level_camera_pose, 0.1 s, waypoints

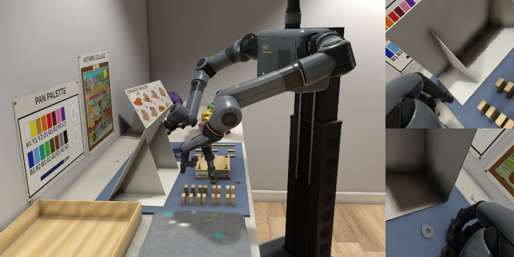R -169 549 1597, -1 100 0, -95 -1 -31, 11, tips 17 27 107, 26 65 109, 6 44 75, -13 40 67. L 0 413 1050, 0 100 0, 93 0 -37, 55, tips 17 2 124, 28 -95 127, 6 -44 75, -13 -40 67. Base. Camera 557, -1 26 97, 100 2 0
R458637649499600500405499469011t500500500i500500500m500500500r500500500 L500603512500600500593500463055t500500500i500500500m500500500r500500500 B500500500

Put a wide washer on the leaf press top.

R458638650499600500405499468005t500503500i499494500r500500501 L510607524500600500597500476035t501483484i500510492
